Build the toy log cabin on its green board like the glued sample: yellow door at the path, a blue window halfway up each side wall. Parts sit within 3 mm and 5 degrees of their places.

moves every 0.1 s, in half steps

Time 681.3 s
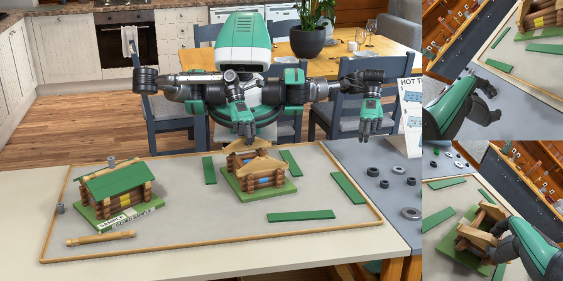C525 R525665606501600497531497405014t515533624i523563625m506562625r490542556l478541550e433624653 L630674621500600502530498595032t515477624i524430625m507430625r490460566l479461559e652655720

R498510502
R500510500
R502510502
R500510502
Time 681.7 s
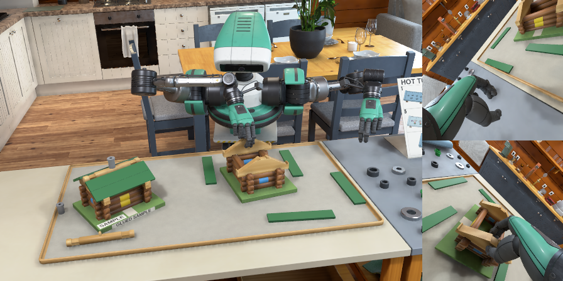C525 R525668606502600496532495405014t515533624i523563625m506562625r490542556l478541550e432625653 L630674621500600502530498595032t515477624i524430625m507430625r490460566l479461559e652655720

R500508500t500516495i499490497r500501500
hold
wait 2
R500502500t500509498i499495499m500496499
Rt500501500i500501500m500500501
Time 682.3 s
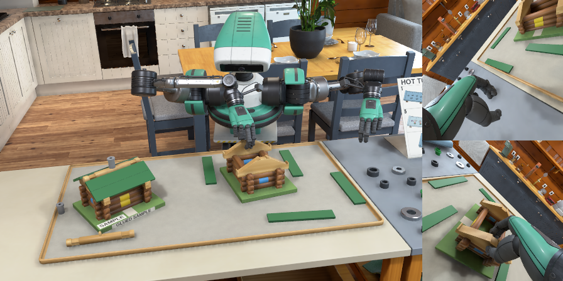C525 R525669606502600496532495405015t515532624i523563625m506563625r490543556l478541550e432626653 L630674621500600502530498595032t515477624i524430625m507430625r490460566l479461559e652655720

R498500500t500499500m500501500
R498494500t500499500i500502500m500502500
R500484500t500498500i500502500m500502499 L500500500
R500472500t500498500i500503500m500503500
R500458502t500494500i500504500m500505500r500498503l501498502e507480507
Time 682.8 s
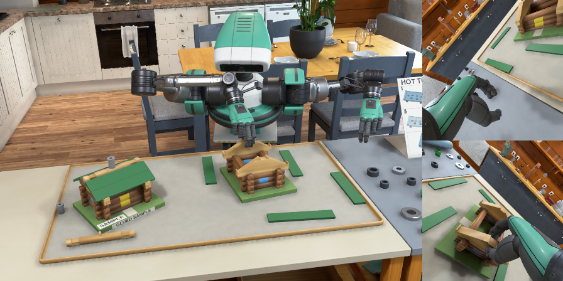C525 R525666606502600496532495405020t515530625i523565625m506565625r490543556l478541550e432625653 L630674621500600502530498595032t515477624i524430625m507430625r490460566l479461559e652656720

R500448500m500504500r500497504l501498505e507476509
R500450498r500498507l500499504
R500462498l500499506
R500478498r500499503
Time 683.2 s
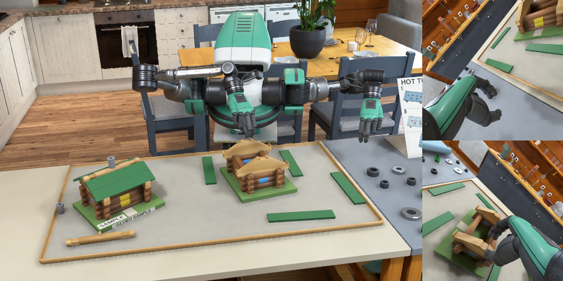C525 R525657606502600496532495405029t515525624i523568625m506569625r490540562l478539555e433621654 L630674621500600502530498595032t515477624i524430625m507430625r490460566l479461559e652656720

Rr500500502l501500504
Rr500500502l501500502
Rr500500502
R500496502r500500502 L500498502
R501484504e503524481 L500484502e496456517
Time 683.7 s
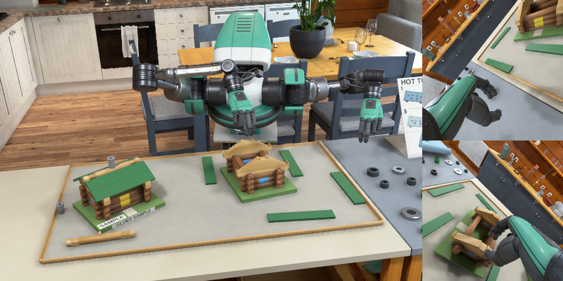C525 R525656606502600496532495405029t515525624i523568625m506569625r490540565l479539559e434621654 L630674621500600502530498595032t515477624i524430625m507430625r490460566l479461559e652656720

R501464506e510542468 L501466504498500500500e494408527
R501452504498500500500e516540469 L500450502e494382529
R501452504e523530477 L501450504e495386521
R500466500500500502500e526532482 L500462500e498402512
